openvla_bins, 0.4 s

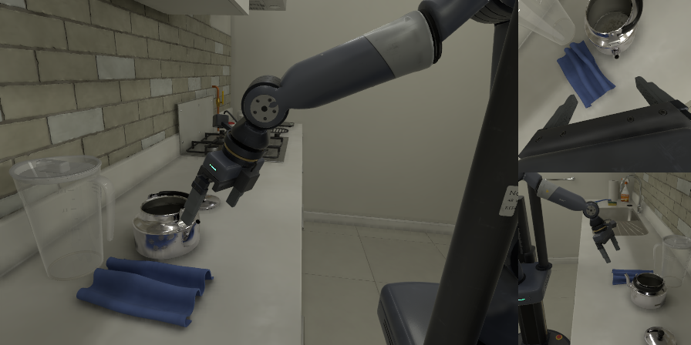R -87 65 565, -44 77 46, 55 -17 82, 110. Camera 410, 4 -95 -32

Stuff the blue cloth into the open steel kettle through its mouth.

74 175 125 150 75 125 255
